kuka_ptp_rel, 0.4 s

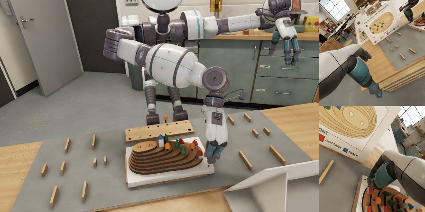R joints 136 9 -108 62 -110 75 -111, 983 9 864, -7 -16 -98, 97 -25 -3, 4, tips 22 40 153, 24 74 155, 9 56 79. L joints 77 92 -18 122 84 -77 32, 605 475 1041, 0 0 -100, -100 0 0, 119, tips 21 14 152, 30 -130 154, 6 -130 154. Torso joints 280. Base. Camera 1500 -213 1393, -85 10 -51, 15 99 -6

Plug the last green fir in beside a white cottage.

R: PTP_REL {A1 -0.56, A2 -0.25, A3 -0.18, A4 -0.44, A5 -0.30, A6 -0.40, A7 0.13}
R: GRIP(0.0)
R: SET_thumb({thumb_x -0.5, thumb_y -5.5, thumb_z 2.4})
R: SET_index({index_x -0.1, index_y 4.2, index_z 1.3})
R: SET_middle({middle_x 0.0, middle_y -0.5, middle_z 2.2})
L: PTP_REL {A1 -0.03, A2 -0.07, A3 -0.02, A4 -0.09, A5 -0.03, A6 0.00, A7 -0.06}
